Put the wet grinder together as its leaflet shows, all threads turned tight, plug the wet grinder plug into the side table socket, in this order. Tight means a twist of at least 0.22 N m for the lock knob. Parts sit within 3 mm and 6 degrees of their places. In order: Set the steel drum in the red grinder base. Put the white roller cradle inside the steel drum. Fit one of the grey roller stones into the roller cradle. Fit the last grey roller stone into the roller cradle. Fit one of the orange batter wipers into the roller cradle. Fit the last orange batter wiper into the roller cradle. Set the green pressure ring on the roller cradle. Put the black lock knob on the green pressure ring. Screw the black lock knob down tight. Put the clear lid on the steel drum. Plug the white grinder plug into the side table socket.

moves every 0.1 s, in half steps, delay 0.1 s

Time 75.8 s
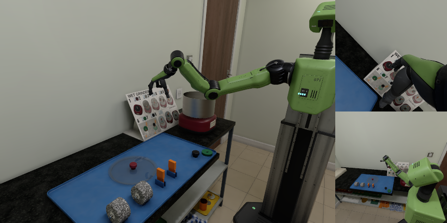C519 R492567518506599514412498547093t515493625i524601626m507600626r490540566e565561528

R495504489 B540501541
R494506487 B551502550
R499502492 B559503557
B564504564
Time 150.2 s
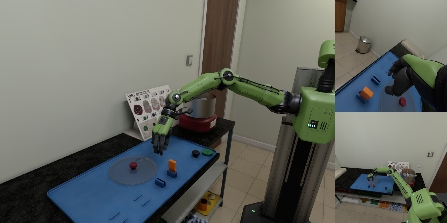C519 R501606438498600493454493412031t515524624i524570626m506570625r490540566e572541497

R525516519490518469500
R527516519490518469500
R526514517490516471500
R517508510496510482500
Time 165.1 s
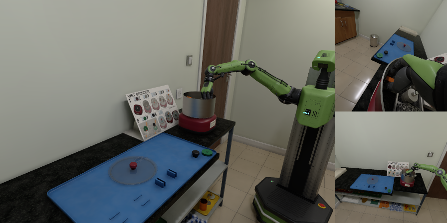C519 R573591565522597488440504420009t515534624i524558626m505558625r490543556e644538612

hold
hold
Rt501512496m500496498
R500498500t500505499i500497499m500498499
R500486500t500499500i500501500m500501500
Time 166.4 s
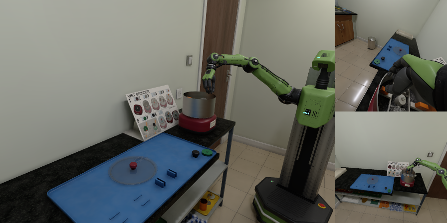C519 R574570565519597486438501422026t514526625i524568626m506567625r490541561e647532609

hold
R500500500500500500500r500500502
hold
hold
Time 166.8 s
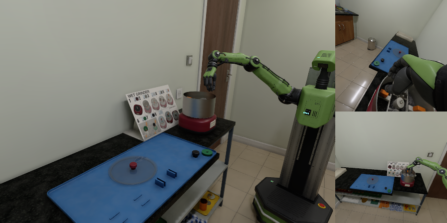C519 R574567564517598487439500421026t515527625i523567625m507568625r490541565e648531608

Rt500496501i500506502m499496498
Rt500484502i498518503m499484486
Rt500471500i495530500m499479469
Rt500468498i494530497m500482459
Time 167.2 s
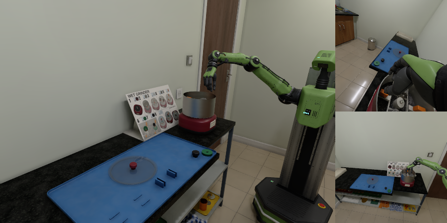C519 R574567564517598487439500421036t515517626i522580628m506556616r490540566e648531608

Rt500476497i494520496m501492466
Rm501497484
Rm500499494
Rm500501497
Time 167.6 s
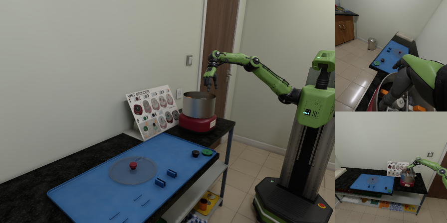C519 R574567564517598487439500421070t515489623i516604624m506543577r490540566e648531608

Rm500501497
R500500500 B500500502
B502500511
B506500527
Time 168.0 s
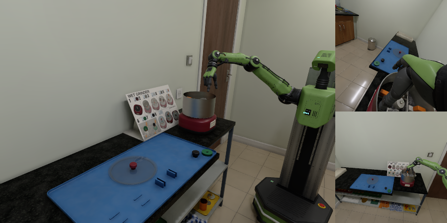C519 R574567564517598487439500421071t515488623i515604624m506544574r490540566e648531608

B510500544
R499502492 B513501558
B515501567
R501498496 B516501569
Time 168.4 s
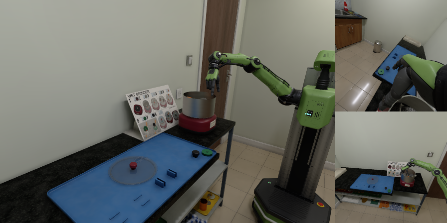C519 R574567536519598489451500413071t515488623i515604624m506543574r490540566e642531593

R502498498 B516501566
B514501559
B510500546
B506500529
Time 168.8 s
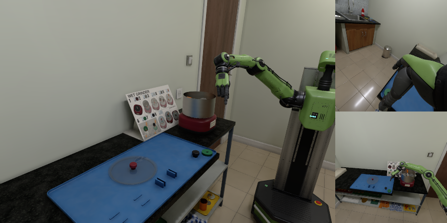C519 R581567498520598493467500405071t515488623i515604624m506543574r490540566e637531566

R501498506
R497498508
hold
hold
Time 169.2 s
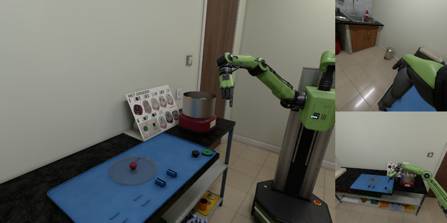C519 R582567492520598493471500404071t515488623i515604624m506543574r490540566e636531559

R502500498
hold
hold
hold
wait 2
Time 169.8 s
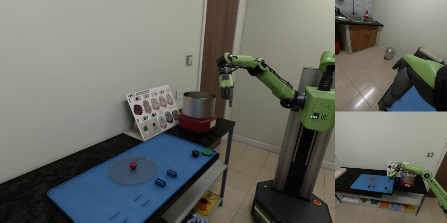C519 R582567492520598493470500404071t515488623i515604624m506543574r490540566e636531559

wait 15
R498504498500498502500t500502501i500499500
R486530488498492514500t500515502i500491501
R473558475495488527500t500517502i500488501
R466574472496484531500i500492499
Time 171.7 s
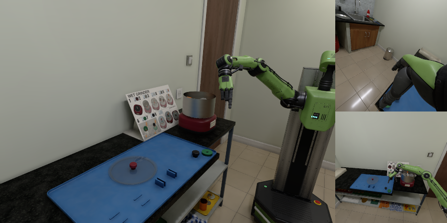C519 R580571491514599493474497403058t515496625i515596627m506543574r490540566e636531559

R467576474498484534500t500502499i500496498
R469576478498484534500t500501499
R474576483498484534500t500503500i500498500
R476578487500484534500t500501500i500499500
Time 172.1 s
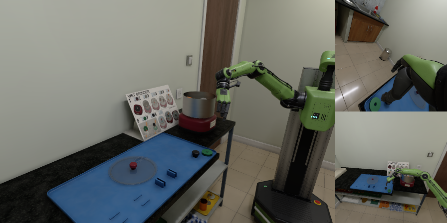C519 R573587486491599492487491401048t515504624i515590625m506543574r490540566e634535558

R479578491502484534500
R483582496502484534500
R488582503504484534500
R493586511504484534500
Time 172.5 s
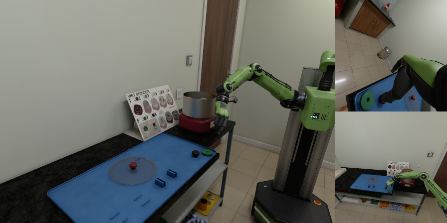C519 R568602484471595492499491400046t515505624i515589625m506543574r490540566e631538559

R500586514506484534500
R509586521506486532500
R513576523506486530500
R510546517504492520500
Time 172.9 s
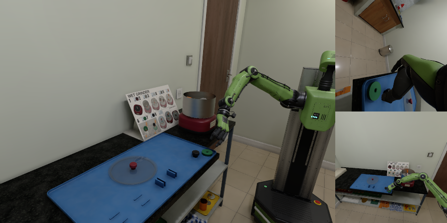C519 R567622488448585491513497401046t515505624i515589625m506543574r490540566e628543564

R505516505
hold
hold
R488516499500512498500
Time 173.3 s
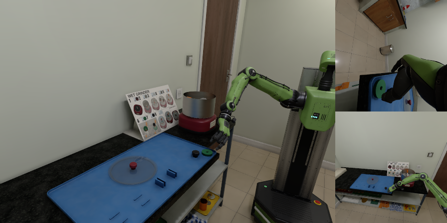C519 R568625489443582491516500401046t515505624i515589625m506543574r490540566e627545566

R476534501502522498500
R471542497502526500500
R473538497500524500500
R480530498500518500500
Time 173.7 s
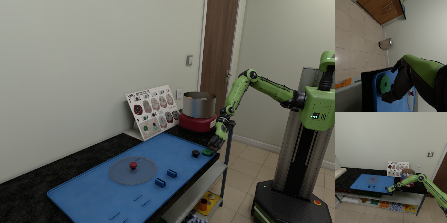C519 R563632490443582499501500400046t515505624i515589625m506543574r490540566e627548560

R486522500500512500500
R490514499500508500500
R494508501
R498504500
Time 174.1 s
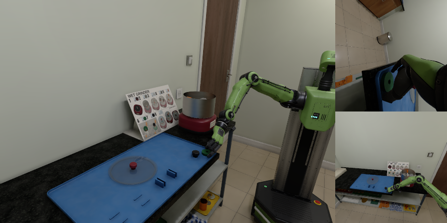C519 R561636490444582504493500400046t514505624i515589625m506543574r490540566e626550555

hold
hold
hold
Rt501503500i499495500
Rt501511500i500487500
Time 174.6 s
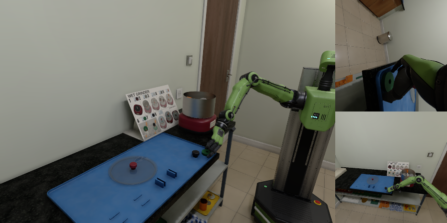C519 R560637490444582504493500400045t514506624i515589625m506543574r490540566e626551554

R500500500t501511500i500487500
Rt500501500i500498500
Rt500504500i500495500m500500499r500500498
Rt501510499i501490499m500500497r500500497
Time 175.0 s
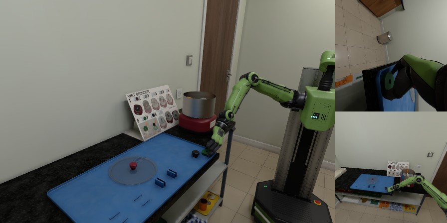C519 R560637490444582504493500400036t515511624i515581625m506544574r490540566e626551554

Rt501512499i501488499
Rt501514498i501486498m500500497r500500497
Rm500500497r500500497
Rm500500497
Rm500500497r500500497
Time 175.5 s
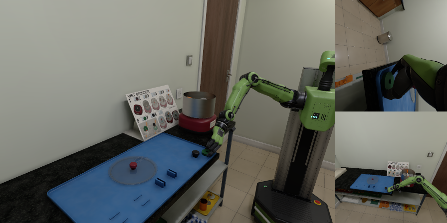C519 R560637490443582504493500400033t515513624i515579625m506544570r490541561e626551554

hold
R500494500m500500497r500501497
R500490500500498500500
R502486500500496500500t500514499m500500497r500501498
R500482500500494500500
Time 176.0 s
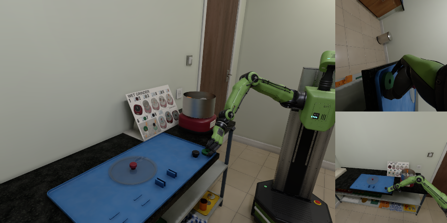C519 R560636490444582504493500400033t515513624i515579625m506544566r490541558e626550555

R498462500500488500500
R494438503498482500500m500501499r500501499
R491416505498478500500
R489406507498474500500
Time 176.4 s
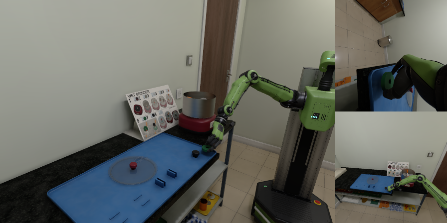C519 R560628490443582499501500400033t515513624i515579625m506544564r490542556e627548559

R491402509498474500500
R496402513498474500500
R498402516498474500500
R502402518498474500500
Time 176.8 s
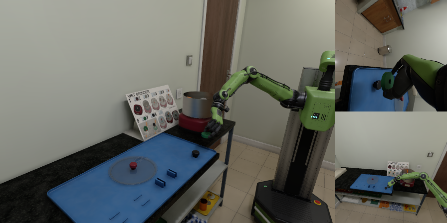C519 R558608491444582487520498402034t515513625i515579625m506545563r490543556e628543566

R507404521500476500500
R509404525500476500500
R511406527500478502500
R514406531500478502500
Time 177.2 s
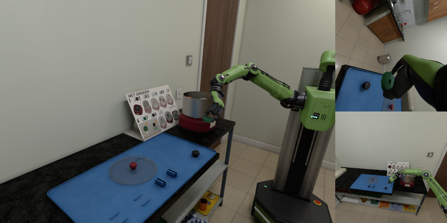C519 R559588495447582477538498407034t515513625i515579625m506545563r490543556e630539571

R518408534502478502500
R520416534502478504500
R515448522
R507482509500496500500
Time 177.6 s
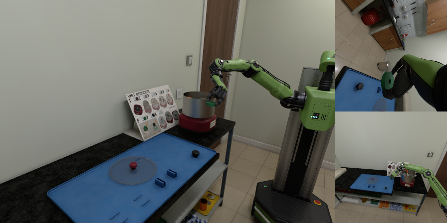C519 R563569502450581469552500415034t515513625i515579625m506545563r490543556e633535573

R500500500
hold
B500500499
B499500491
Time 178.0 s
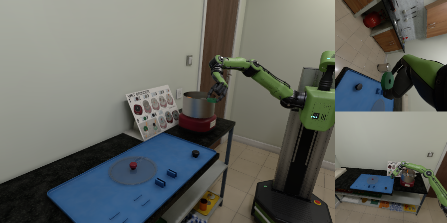C519 R563567503450581468554500416034t515513625i515579625m506545563r490543556e633534573

B497500475
R499500504 B494500457
B492500443
R501498508 B491501434
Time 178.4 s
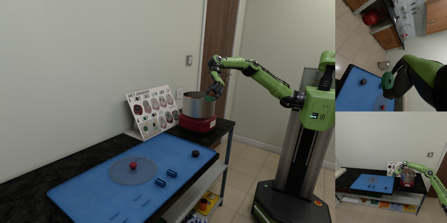C519 R560567515448581472548500412034t515513625i515579625m506545563r490543556e634534581

B491501430
B492501433
B493501441
B494500454
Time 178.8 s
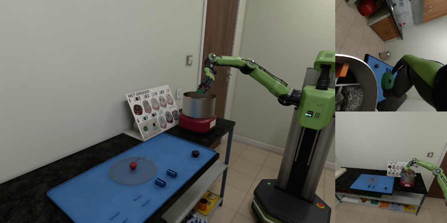C519 R556566552444581480533499405034t515513625i515579625m506545563r490543556e641534606

R500500496 B496500470
R499500494
R499500492
Rt499514498i502486498
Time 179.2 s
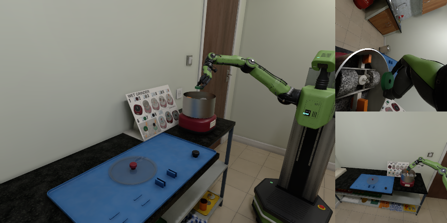C519 R557566577442581487521499402034t515513625i515579625m506545563r490543556e646534618

hold
hold
hold
hold
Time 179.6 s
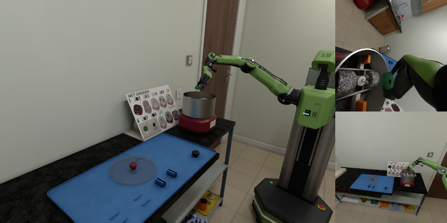C519 R556566576442581487521500402034t513513624i516579625m506545563r490543556e646534618

R505526507500496496500
R510556513501490492500t502514498
R508584513499490492500
R503588506500490496500
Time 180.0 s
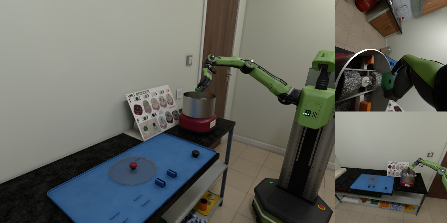C519 R557570576444582486523499403034t513513624i516579625m506545563r490543556e645536619

R502558502
hold
R502498498
hold
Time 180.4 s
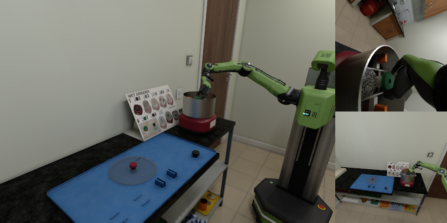C519 R558584578447583483529498404034t514513624i516579625m506545563r490543556e644541623

R500500500
R500504500
R500506500
R500508500
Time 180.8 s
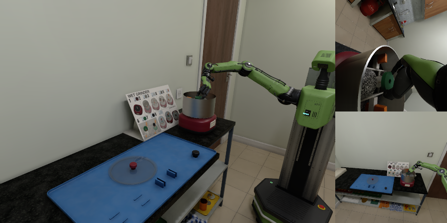C519 R558584578447583483529498404034t514513624i516579625m506545563r490543556e644541623

R500510500
R500512500
R500512500t502514499
R500510500
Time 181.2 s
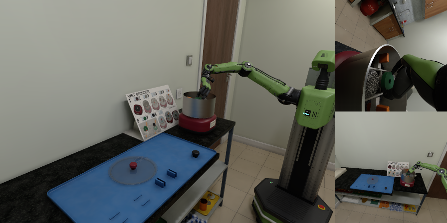C519 R558586578447583483528498404034t514513624i516579625m506545563r490543556e643542623

R500512498
R502512498
R502512500500498500500
R502510500
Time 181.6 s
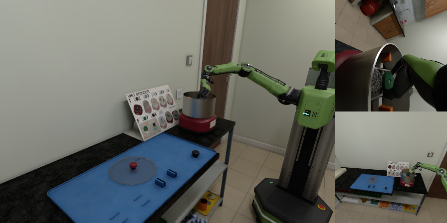C519 R558589578447583483528498404034t515513625i516578625m506545563r490543556e643543623

R500510498
R500510498
hold
hold
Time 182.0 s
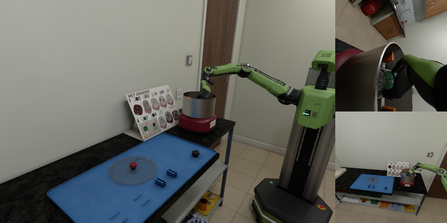C519 R558591578447583483529499404034t515513625i516578625m506545563r490543556e643543624

Rt502513499i500489499
Rt501506500i500495500
R500494500t500499500i500501500
R500486498500500500500t500498500i501502500
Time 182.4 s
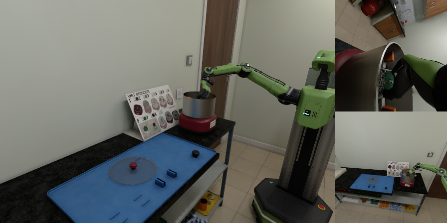C519 R558591578447583483529499404035t515512625i515579625m506545563r490543556e643543624

R500482498t500497500i501503500
R500474500t500499500i500501500
R500446500500504500500t500499500i500502500
R500420500500506500500m500499505r500498504
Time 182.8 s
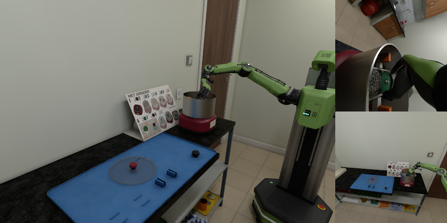C519 R558587578447583483529499404039t515510625i516582625m506545563r490543556e643542623

R495416511494510503500t500501500i499502500m500500506r500497506
R489428524487514508500t500501500m500500506r500498508
R482450536479514511500m500500506
R477468543477514513500m500499505r500500504
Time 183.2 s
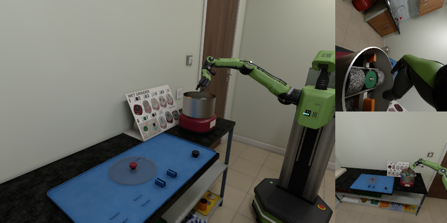C519 R556570581443580482521494402039t515510625i515583625m506544570r490540563e645538622

R475480543475514513500
R475484543475516513500
R475488545475514513500
R476490547476514515500e510536545
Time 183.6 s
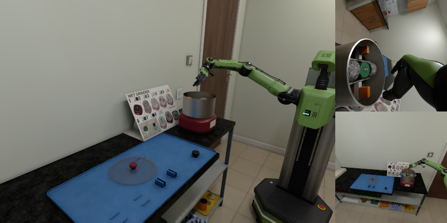C519 R551566590433570476512478403038t515510625i515583625m506543574r490540566e648542632

R478490547476514515500
R478490547476516515500
R478482547476516515500
R483488542477514513500
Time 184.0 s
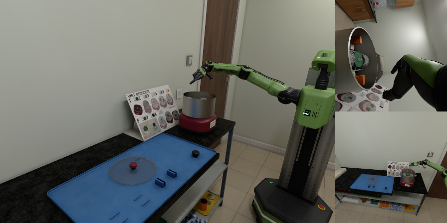C519 R546563600423558472505462408038t515510625i515583625m506543574r490540566e650550641

R489492528487508508500
hold
hold
hold
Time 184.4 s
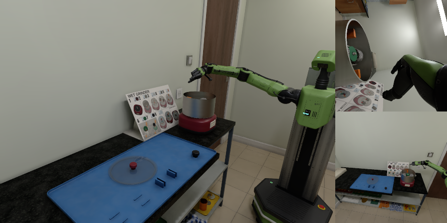C519 R544562605420552471502455411038t515510625i515583625m506543574r490540566e651555645

hold
hold
B501500504
B506500516
B512500534
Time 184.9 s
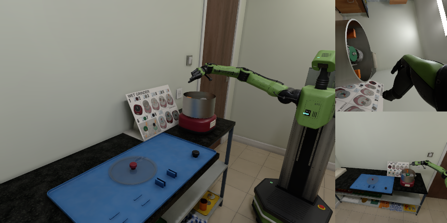C519 R544562604420552471503455411038t515510625i515583625m506543574r490540566e650555645

R497502492500500500500 B517501552
R497502488 B521501564
B524502570
B524502570
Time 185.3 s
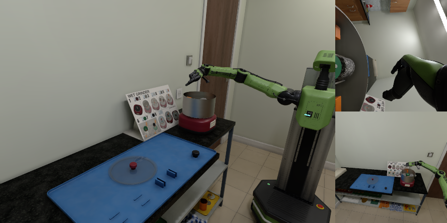C519 R537562572424552461514455412038t515510625i515583625m506543574r490540566e637555626

R502500498 B522501565
B518501553
R502498504 B513501539
R501498506 B507500521
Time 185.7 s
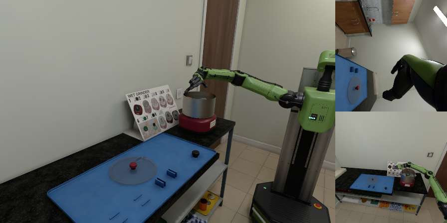C519 R534562525432552448530455416038t515510625i515583625m506543574r490540566e623555597

hold
R499498508
hold
hold
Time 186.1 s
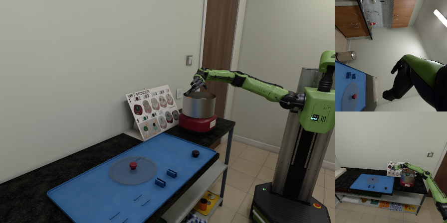C519 R535562516434552445533455417038t515510625i515583625m506543574r490540566e621555591

R500500498500500500500
hold
hold
hold
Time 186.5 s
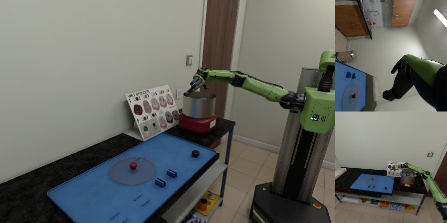C519 R535562516434552446533455417038t515510625i515583625m506543574r490540566e621555591

hold
R506508467494506499500
R514518436490512497500
R523526423487516496500
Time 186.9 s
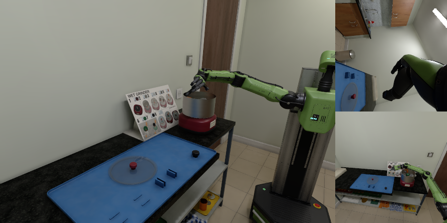C519 R535563512433551446530452417038t515510625i515583625m506543574r490540566e621556592

R528528430486516498500
R531534440484516498500
R532542452484518498500
R529550460482518498500
